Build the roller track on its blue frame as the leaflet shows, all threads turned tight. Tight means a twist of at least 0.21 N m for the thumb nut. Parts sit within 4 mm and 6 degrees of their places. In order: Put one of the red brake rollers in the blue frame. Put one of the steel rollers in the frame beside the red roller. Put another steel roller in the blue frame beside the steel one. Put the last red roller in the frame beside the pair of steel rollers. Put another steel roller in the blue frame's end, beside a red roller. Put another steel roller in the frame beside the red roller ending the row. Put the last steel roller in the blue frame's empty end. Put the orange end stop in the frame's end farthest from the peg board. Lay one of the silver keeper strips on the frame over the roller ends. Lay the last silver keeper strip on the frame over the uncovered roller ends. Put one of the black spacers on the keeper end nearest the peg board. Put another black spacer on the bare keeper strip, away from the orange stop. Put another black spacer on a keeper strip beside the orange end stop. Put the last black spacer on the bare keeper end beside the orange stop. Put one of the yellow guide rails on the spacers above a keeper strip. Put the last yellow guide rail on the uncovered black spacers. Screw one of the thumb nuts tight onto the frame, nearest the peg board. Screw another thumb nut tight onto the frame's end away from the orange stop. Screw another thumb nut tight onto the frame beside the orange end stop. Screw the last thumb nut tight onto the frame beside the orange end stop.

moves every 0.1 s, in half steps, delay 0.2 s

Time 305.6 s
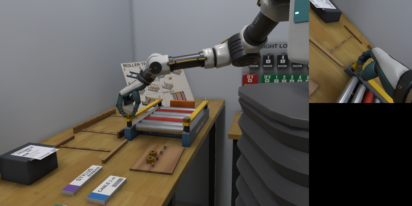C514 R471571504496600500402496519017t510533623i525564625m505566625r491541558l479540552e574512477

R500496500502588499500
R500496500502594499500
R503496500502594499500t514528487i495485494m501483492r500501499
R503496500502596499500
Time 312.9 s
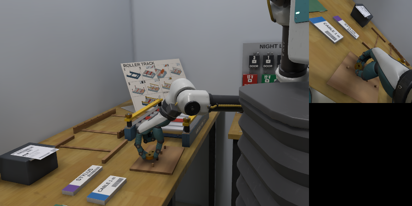C514 R492588446500600500403499523018t515531624i524565625m506563625r491540559l479540554e595545439

hold
Rr499501499l500501498
hold
hold
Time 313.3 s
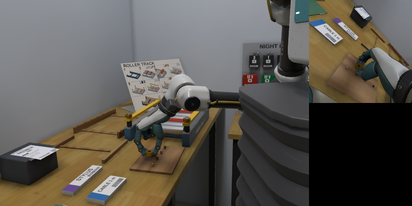C514 R491586445500600500403500523018t515531624i524565625m506563625r490541557l478542551e595544440

R499482498t502518494r500501499
R499460498
R499436498
R499420498
R489414509500496500500
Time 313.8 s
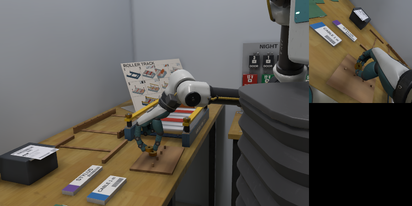C514 R491579446500600500403500523018t515531624i524565625m506563625r490542556l478542551e594542445

R478418521500494500500
R461438544502488499500
R442462565502482499500
R431484582500478500500
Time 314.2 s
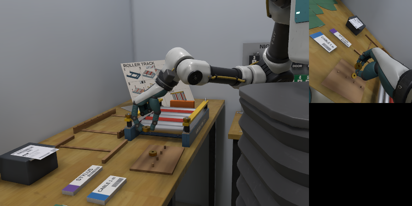C514 R489565449500600500402500520018t515531624i524565625m506563625r490542556l478542551e591531460

R429492586498474501500
R430494588500472500500
R433496591501470502500
R440498593501468502500
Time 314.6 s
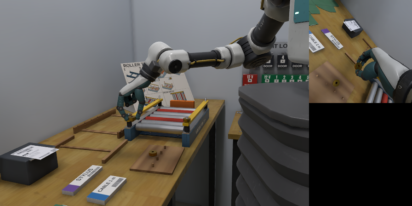C514 R474562468501600500400501501018t515531624i524565625m506563625r490542556l478542551e578513476

R447498595501462502500
R463496589501456502500
R480496582500452500500
R498496575503452500500
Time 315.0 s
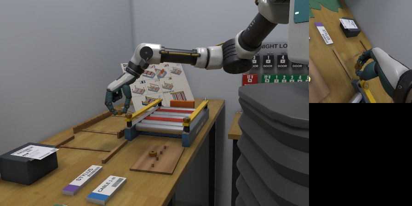C514 R464562486501600500402500479018t515531624i524565625m506563625r490542556l478542551e567517474

R519496560501450502500
R538496544501452502500
R532496523501468502500
R516496507
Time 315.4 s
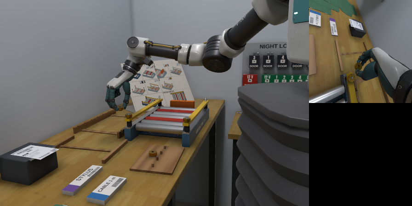C514 R464562500500600500415500447018t515531624i524565625m506563625r490542556l478542551e551514472

hold
Ri498488496m500493497r500501500
hold
hold
hold
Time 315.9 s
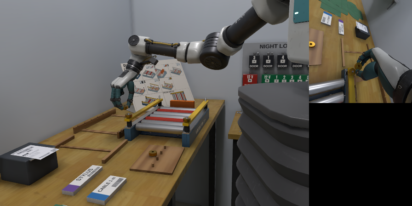C514 R467562502500600500421500439018t515531624i524565625m506563625r490543556l478542551e549512472

R505494496
hold
hold
hold
hold
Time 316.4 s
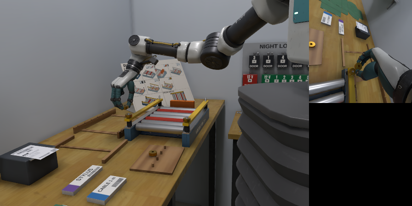C514 R468562502500600500421500439018t515531624i524565625m506563625r490543556l478542551e550512473

B498497496
B494492490
B490486482
B486481475
B483476467
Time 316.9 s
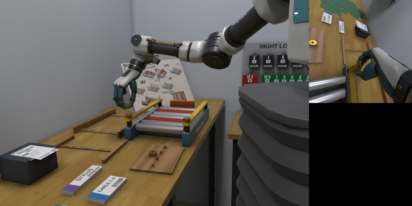C514 R471562505500600501419500441018t515531624i524565625m506563625r490543556l478542551e552512474

B480472463
B478469459
B476467457
B475467455
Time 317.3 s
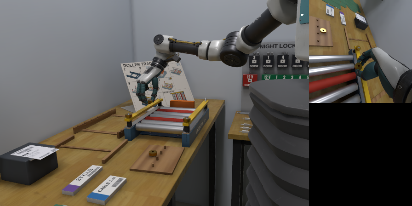C514 R494562526500600500414500449018t515531624i524565625m506563625r490543556l478542551e570512485

B475467456
B476469458
B478471461
B482475466
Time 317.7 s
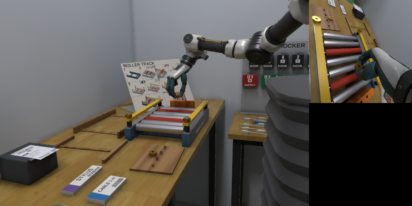C514 R532562550500600500408500462018t515531624i524565625m506563625r490543556l478542551e604512501

B485478471
B488483478
B492489485
hold
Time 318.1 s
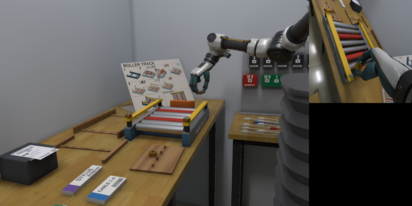C514 R554562562500600500405500469018t515531624i524565625m506563625r490543556l478542551e620512506

hold
hold
hold
hold
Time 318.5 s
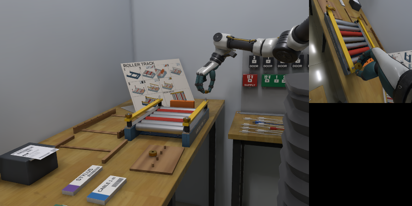C514 R559562563500600501404500471018t515531624i524565625m506563625r490543556l478542551e626512507

hold
hold
hold
hold
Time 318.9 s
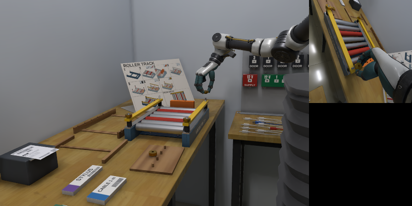C514 R559562564500600500404500471018t515531624i524565625m506563625r490543556l478542551e625512507

R500508494
R502520493
R502518493t503519494i497488496m500494498
hold
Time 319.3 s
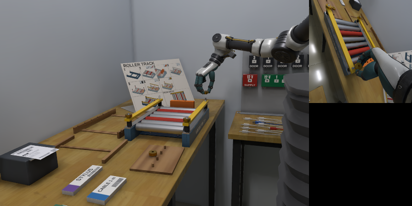C514 R558564563500600500404500471018t515531624i524565625m506563625r490543556l478542551e625513507

R502496496500500500500
hold
hold
R500500497
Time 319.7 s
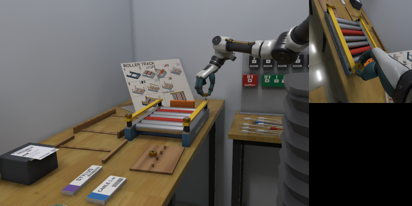C514 R559565563500600500404500471019t515531624i523565625m507563625r490543556l478542551e625513507

R500506497
R499508496
R499506496
R500502497
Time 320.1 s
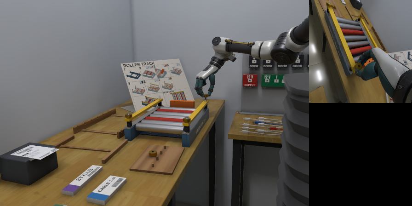C514 R559567563500600500404500471019t516531624i523565625m507563625r490543556l478542551e624513506

hold
R502496496t501519493i499488496
hold
hold
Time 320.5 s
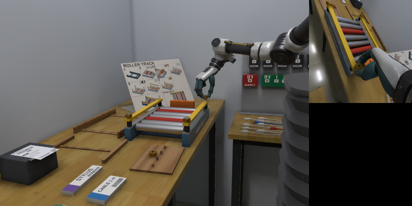C514 R558568563500600500404500471019t516531624i523565625m507563625r490543556l478542551e624514506

R502500496
R502506496499500498500
R502510496
R502508496500504500500
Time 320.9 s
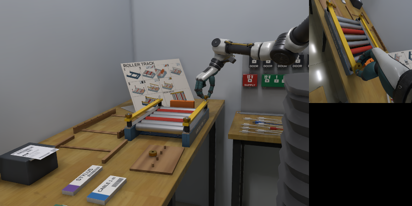C514 R558569563500600500404500471018t514531624i523565625m507563625r490543556l478542551e623514506

R503504497500530500500
R506498498500560500500
R506498495502576499500
R506500495502578499500
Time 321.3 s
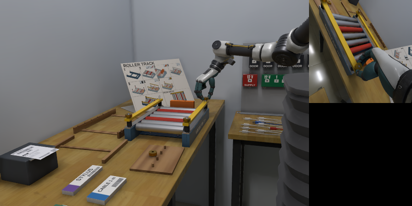C514 R558570563501600499401500483018t514531624i523565625m507563625r490543556l478542551e625515505

R503500495500574500500t503517494m499492497
R503498495500574500500
R502498493501576502500
R502498493501578502500
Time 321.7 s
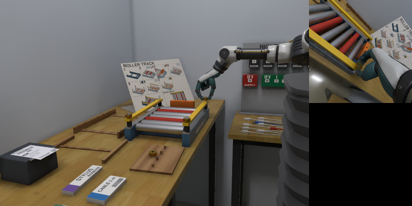C514 R559570563501600499406501535018t514531623i523565625m506564625r490543556l478542551e641516503

R502498493500580500500
R500498494499592498500
R500498494499606498500
R499498493502584499500
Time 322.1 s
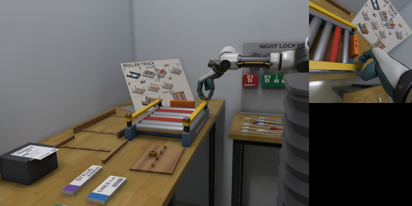C514 R559570563500600499439500579018t514531623i523566625m506564625r490543556l478542551e642523498

R499498493502544499500
hold
hold
Rt503516496i498488497m500493498
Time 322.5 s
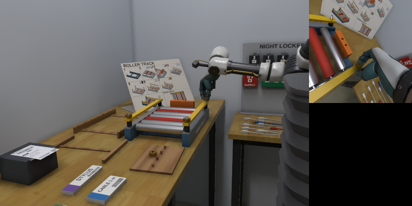C514 R559570562500600500481500598018t514531623i523566625m506564625r490543556l478542551e629533490

Rt501507498i499495499m500497499
Rt500499500i500501500m500501500
Rt500497500i500502500m500502500
R502498496t500496500i500504500m500504500
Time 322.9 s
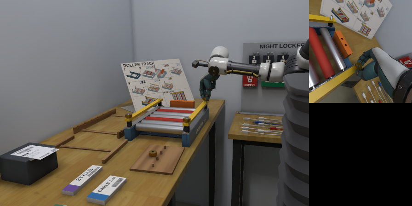C514 R559570562500600500481500598020t514530624i523567625m506565625r490543556l478542551e629533490

Rt500492500i500506500m500507500r500499502l500499501
Ri500507500m500507500r500500504l501498505
Rt501495501i501502500m500504500r500499503l500498504
R499496498r500497504l501498504
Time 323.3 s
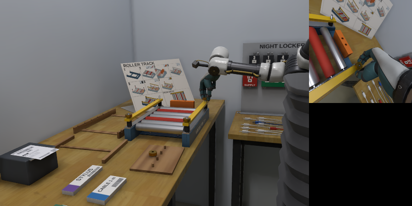C514 R559571562500600499481500598034t514523624i523573625m506572625r490542558l478541552e629533490

R485494510503494500500i500498500r500497504l500499504
R466492528507486502500
R463492539507480502500r500500502l500500503
R474496543504478502500r500500502
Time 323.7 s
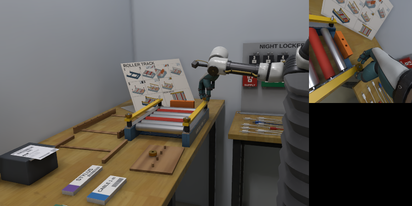C514 R556570565499600501476499597038t515519625i524573625m506573625r490539563l478539558e626533490

R497496542503478500500t500508499
R520496539502478499500t497511498r500500502
R538498520502478499500t493510498r500501501
R546498498502478499500t490505499
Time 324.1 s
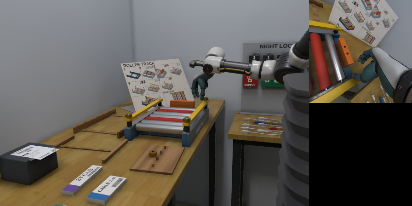C514 R552570571498600503464497593040t523518625i523573625m506573625r490539565l478539559e622531492

R534496472501478502500t494500500
R513494457501478502500t499497501
R490496454500478500500t502496501
R469496461499478498500
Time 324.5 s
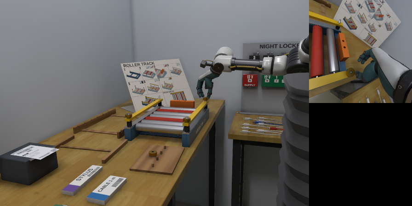C514 R560570570498600503449496586033t513525624i523573625m506573625r490540566l478539559e637526496

R456498479498478501500t503498500
R449498499498478501500
R459498519500480500500t507506500
R473496536501478502500t506512500
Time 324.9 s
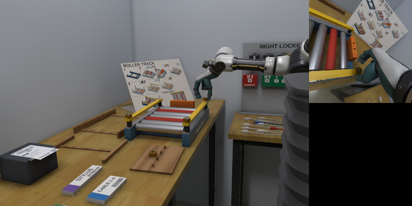C514 R555570565498600502437497578044t511513624i523573625m506573625r490540566l478539559e636527495

R498496541501478502500t500515499
R524498535502478499500t495513499
R540500513502478499500t493507499
R543498489500478500500t494501500
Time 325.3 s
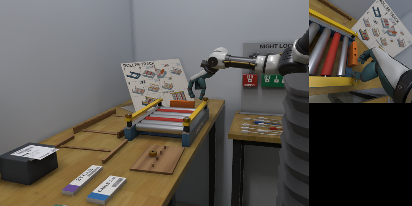C514 R550570570497600502426497568034t522524624i523573625m506573625r490540566l478539559e627527497

R530494467500478500500t496496500
R510494453500478500500t498494501
R486496452500480500500t500494501
R466496460498480501500t504495501
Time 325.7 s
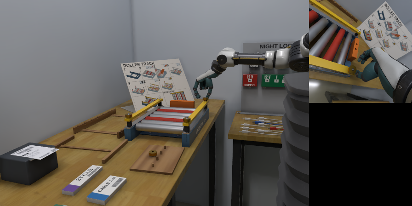C514 R557570568498600502417497555031t513526623i523573625m506573625r490540566l478539559e637521501

R455498481498478501500
R453498503498478501500t507504500
R463498524500478500500t505509499
R480498538501480502500t500513499
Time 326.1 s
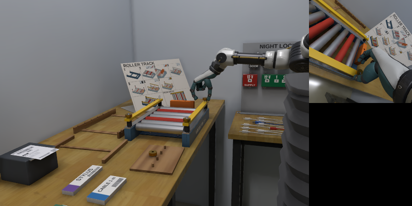C514 R552570562497600501409497542047t515511625i523573625m506573625r490540566l478539559e637522500

R504496539501478502500t495513499
R529496531503478500500t490510499
R541498508502478499500t491502500
R543498482500478500500t494498500
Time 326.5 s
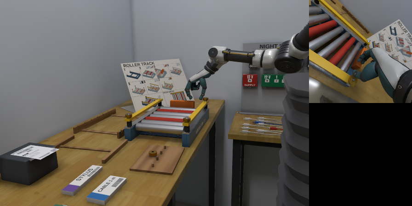C514 R549570569497600501404496526030t519528624i523573625m506573625r490540566l478539559e626520502

R527494461500478500500t497495501
R507494449500478500500t499495501
R484496450500478500500t502494501
R466496460498480501500t507498500
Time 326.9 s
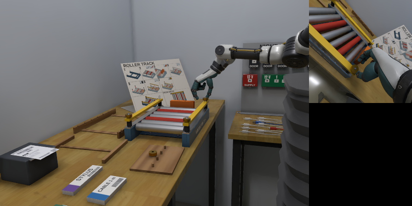C514 R556571565497600501401497513033t509525624i523573625m506573625r490540566l478539559e633517504

R455496483498480501500t509504500
R453498506498480501500t509511500
R464498525500478500500t503516499
R481498537500478500500t496519499
